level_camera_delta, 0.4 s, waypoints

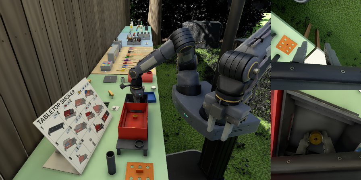R 2 600 898, 0 100 0, -34 0 94, 27. L 257 380 408, 0 100 0, 55 0 -84, 38. Base. Camera 675, 0 48 88, 100 1 0

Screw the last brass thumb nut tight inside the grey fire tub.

R500502499500500500512 L499500501500502500500 B500500500
